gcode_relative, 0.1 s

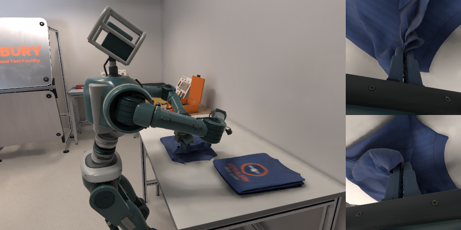R 504 0 74, -7 41 -91, -38 -85 -36, 4. L 368 12 73, 17 39 -90, 24 -91 -35, 4. Base. Camera -84 -996 581, 35 89 -28, 93 -36 -1

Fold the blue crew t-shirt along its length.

T1 G91 G1 X0.1 Y-0.5 Z-0.2 A0.0 B0.0 C0.0 S0.0
T2 G91 G1 X0.0 Y0.2 Z-0.5 A0.0 B0.0 C0.0 S0.0
